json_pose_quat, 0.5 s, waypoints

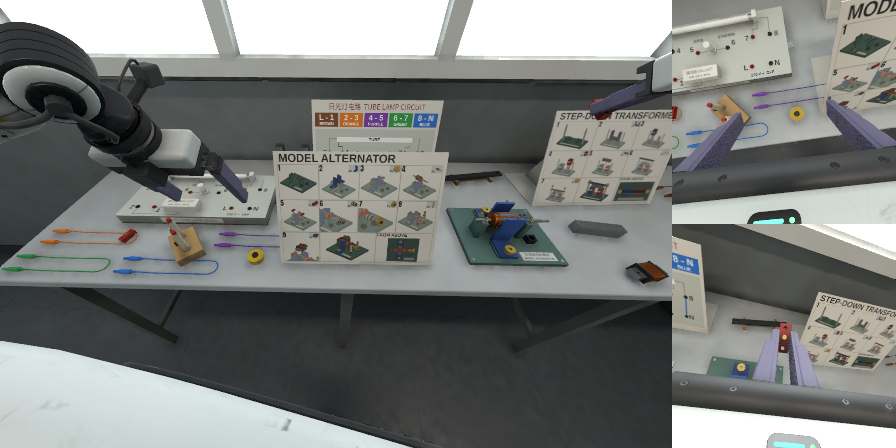R 741 -423 365, 76 2 -65, 16 -97 16, 15. L 430 341 250, 41 7 -91, 18 -98 0, 128. Base. Head 12 48. Camera 146 16 549, 65 14 -75, 21 -98 0
{"right": {"position": [0.741, -0.423, 0.365], "rotation": [0.039, 0.902, 0.107, 0.417], "gripper": 0.015}, "left": {"position": [0.430, 0.341, 0.250], "rotation": [0.019, -0.973, -0.086, -0.212], "gripper": 0.128}, "base": [0.000, 0.000, 0.000], "head": [0.214, 0.844]}

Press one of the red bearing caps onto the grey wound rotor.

{"right": {"position": [0.742, -0.421, 0.365], "rotation": [0.040, 0.902, 0.107, 0.416], "gripper": 0.000}, "left": {"position": [0.430, 0.342, 0.250], "rotation": [0.018, -0.973, -0.086, -0.212]}, "base": [-0.001, 0.000, -0.011]}
